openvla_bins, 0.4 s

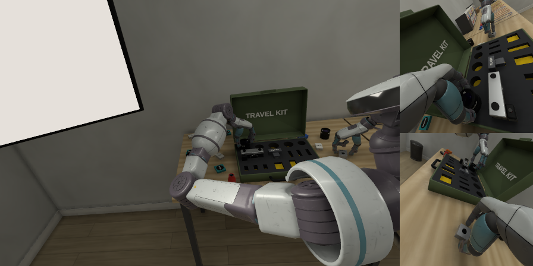R 758 97 1156, 13 85 50, -90 -11 41, 29, tips 21 24 153, 22 91 155, 8 54 93. L 254 48 1243, 13 85 51, -87 34 -35, 56, tips 22 -18 153, 35 -94 155, 9 -94 155. Base. Camera 1601, -14 -85 -51

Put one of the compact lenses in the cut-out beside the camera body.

128 129 129 128 128 128 43 128 130 128 129 124 128 128 128 128 127 123 125 128 128 128 158 127 135 127 127 119 127 128 119 127 128 128 128
